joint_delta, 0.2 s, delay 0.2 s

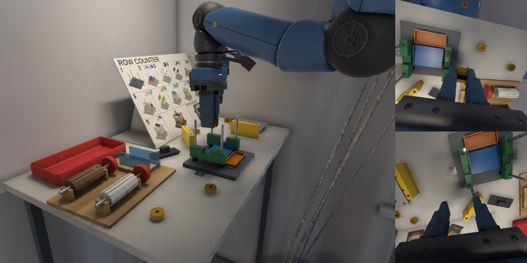R joints -23 6 98 0 -104 27, 440 -61 152, 0 0 -100, 6 100 0, 45. L joints -24 -2 105 -3 -109 23, 377 96 142, -8 10 -99, 1 100 10, 20. Torso joints 808. Base. Camera 129 626 326, 44 -83 -34, -88 -47 2

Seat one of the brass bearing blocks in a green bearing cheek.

R642484477500537382500 L465552370504559539490 B500500500
